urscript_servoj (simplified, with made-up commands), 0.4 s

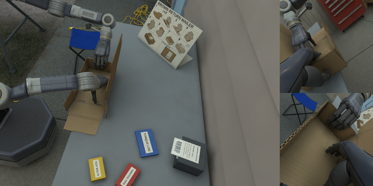R joints 15 68 -68 42 93 -66 -75, 633 -42 835, 15 2 -99, 4 100 3, 96, tips 16 -12 122, 22 100 126, 5 107 125, -12 107 122, -28 104 103. L joints 26 64 -56 42 97 -86 -86, 587 132 850, -1 -21 -98, 3 98 -21, 5, tips 15 -50 121, 21 -70 125, 4 -70 124, -13 -71 121, -27 -74 109. Torso joints 539. Base. Camera 793 -674 1663, 4 63 -77, 98 12 15
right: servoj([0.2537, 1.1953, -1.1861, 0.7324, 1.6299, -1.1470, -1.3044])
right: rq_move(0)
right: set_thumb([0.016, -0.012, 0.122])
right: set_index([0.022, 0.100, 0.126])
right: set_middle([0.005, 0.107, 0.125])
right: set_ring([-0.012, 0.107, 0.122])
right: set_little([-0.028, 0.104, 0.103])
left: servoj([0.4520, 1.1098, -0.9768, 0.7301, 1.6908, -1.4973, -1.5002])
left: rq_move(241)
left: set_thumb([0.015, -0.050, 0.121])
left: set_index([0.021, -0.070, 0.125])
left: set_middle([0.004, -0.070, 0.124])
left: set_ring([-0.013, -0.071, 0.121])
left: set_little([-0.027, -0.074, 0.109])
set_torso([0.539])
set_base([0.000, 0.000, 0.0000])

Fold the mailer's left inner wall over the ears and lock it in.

right: servoj([0.2437, 1.1824, -1.1980, 0.7142, 1.6187, -1.1405, -1.3140])
right: rq_move(29)
right: set_thumb([0.018, -0.007, 0.123])
right: set_index([0.023, 0.090, 0.128])
right: set_middle([0.005, 0.106, 0.125])
right: set_little([-0.028, 0.104, 0.102])
left: servoj([0.4487, 1.1138, -0.9682, 0.7198, 1.7019, -1.5016, -1.5090])
left: rq_move(255)
left: set_thumb([0.017, -0.074, 0.110])
left: set_index([0.021, -0.059, 0.122])
left: set_middle([0.005, -0.062, 0.122])
left: set_ring([-0.012, -0.066, 0.120])
left: set_little([-0.027, -0.071, 0.109])
set_base([0.000, 0.000, 0.0006])
